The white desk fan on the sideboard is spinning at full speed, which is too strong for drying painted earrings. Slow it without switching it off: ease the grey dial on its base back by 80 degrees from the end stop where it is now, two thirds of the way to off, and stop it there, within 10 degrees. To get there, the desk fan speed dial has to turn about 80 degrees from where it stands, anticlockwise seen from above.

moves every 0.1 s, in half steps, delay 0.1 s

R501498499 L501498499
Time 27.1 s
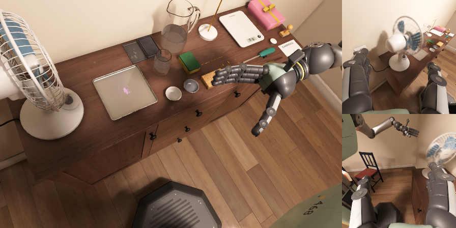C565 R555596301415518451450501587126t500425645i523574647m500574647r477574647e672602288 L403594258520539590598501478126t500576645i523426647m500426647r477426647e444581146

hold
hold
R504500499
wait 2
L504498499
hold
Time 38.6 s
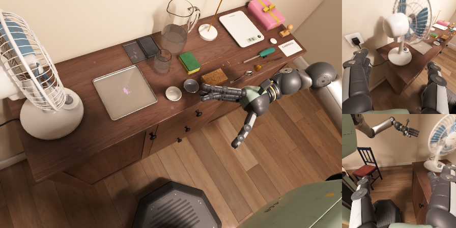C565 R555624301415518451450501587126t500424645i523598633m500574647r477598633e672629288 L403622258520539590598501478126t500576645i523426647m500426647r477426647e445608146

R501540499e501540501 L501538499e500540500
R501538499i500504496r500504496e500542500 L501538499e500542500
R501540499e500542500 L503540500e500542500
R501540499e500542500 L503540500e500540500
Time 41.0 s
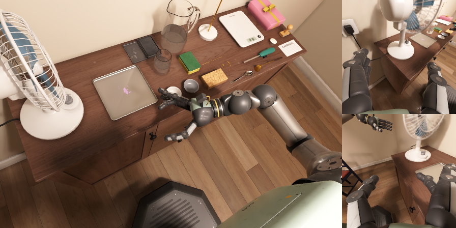C565 R516649310406530485485504599083t500445645i523598633m500545647r477598633e645663297 L403639259520539590598501478126t500576645i523426647m500426647r477426647e445626146

R406520518502528493500t500509500
R406522518502530493500t500501500m500495500
R405522520502530493500t500511500i500503498m500478497r500503498
R405522520502530493500t500500499i500505496m500500501r500505496
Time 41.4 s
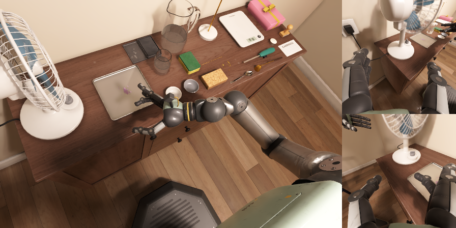C565 R495654314406535504506504600069t500451645i523598633m500538646r477598633e624671296 L403639258520539590598501478126t500576645i523426647m500426647r477426647e445626146

R406522521502530493500t500503500m500505501
R408524520501530496500t500502500m500510501
R408524520501530496500t500502500m500505500
R412528518501528496500e425502480
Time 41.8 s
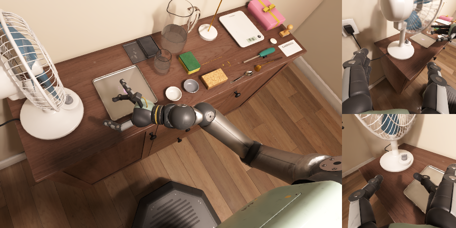C565 R474660319411538524527503596069t500455645i523602630m500542647r477602630e604676288 L403639258520539590598501478126t500576645i523426647m500426647r477426647e445626146

R419526517501526496500e433490503
R432526519503524497500
R445524518501522499500
R457522516501518499500
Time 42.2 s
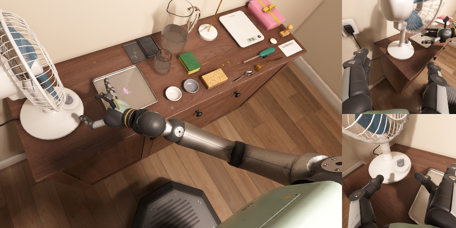C565 R458666323417541539543501590070t500455645i523602630m500542647r477602630e590673290 L403639259520539590598501478126t500576645i523426647m500426647r477426647e445626146

R470518512503512500500
R484510507
R497502503500504500500
R503498500500502500500
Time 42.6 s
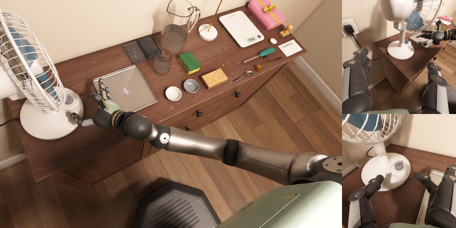C565 R453668325420541544548500588069t500455645i523602630m500542647r477602630e586671290 L403639259520539590598501478126t500576645i523426647m500426647r477426647e445626146

hold
hold
hold
hold
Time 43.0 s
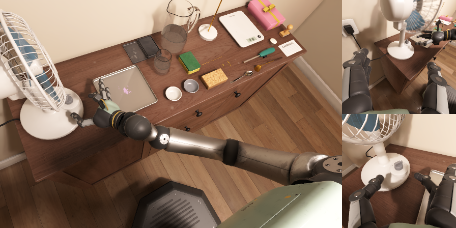C565 R453668325420541544548500588070t500455645i523602630m500542647r477602630e586671290 L403639258520539590598501478126t500576645i523426647m500426647r477426647e445626146

R504498499
hold
hold
hold
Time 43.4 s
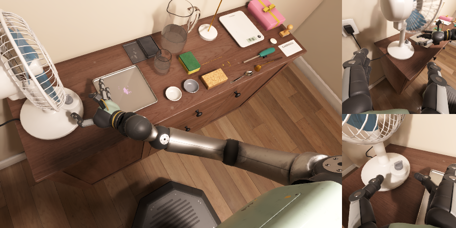C565 R454668325420541544548500588070t500455645i523602630m500542647r477602630e586671290 L403639258520539590598501478126t500576645i523426647m500426647r477426647e445626146

hold
hold
hold
hold
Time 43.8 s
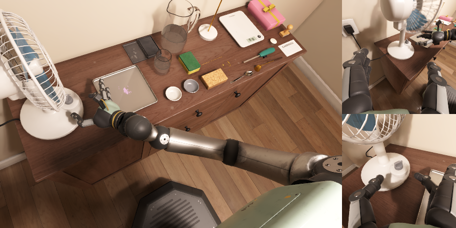C565 R454668325420541544548500588070t500455645i523602630m500542647r477602630e586671290 L403639258520539590598501478126t500576645i523426647m500426647r477426647e445626146

hold
hold
hold
hold
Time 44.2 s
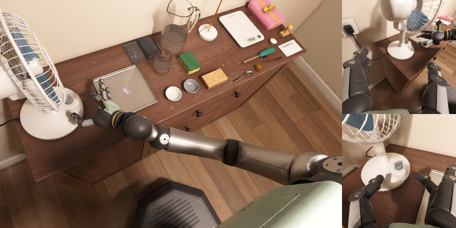C565 R454668325420541544548500588070t500455645i523602630m500542647r477602630e586671290 L403639258520539590598501478126t500576645i523426647m500426647r477426647e445626146

hold
hold
hold
hold
